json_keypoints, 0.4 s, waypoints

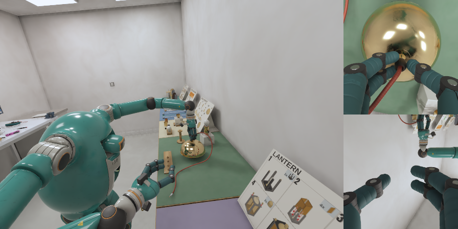R 421 -264 298, 57 82 0, -82 57 1, 28, tips 0 -23 146, 12 22 147, -12 22 147. L 592 241 144, 0 0 -100, -26 97 0, 10, tips 0 17 146, 12 -10 147, -12 -10 147. Base. Camera 453 -738 643, 1 95 -30, 99 -5 -10
{"right": {"points": [352.2, -362.0, 298.5, 440.8, -277.6, 298.0, 401.4, -249.9, 298.3], "thumb": [0.0, -23.2, 145.6], "index": [11.5, 22.0, 146.6], "middle": [-11.5, 22.0, 146.6]}, "left": {"points": [592.0, 241.8, 264.3, 588.6, 255.7, 144.2, 596.3, 226.9, 144.3], "thumb": [0.0, 16.8, 145.6], "index": [11.5, -10.4, 146.9], "middle": [-11.5, -9.7, 147.0]}, "base": [0.0, 0.0, 0.000]}

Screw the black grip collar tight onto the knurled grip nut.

{"right": {"points": [352.1, -361.8, 298.7, 440.7, -277.5, 298.1, 401.3, -249.8, 298.5], "thumb": [0.0, -23.4, 145.5], "index": [11.5, 22.1, 146.5], "middle": [-11.5, 22.1, 146.6]}, "left": {"points": [591.9, 241.7, 264.3, 597.9, 250.2, 144.3, 587.0, 233.4, 144.3], "thumb": [0.0, 1.7, 139.4], "index": [11.5, 0.5, 142.3], "middle": [-11.5, 1.1, 141.7]}}
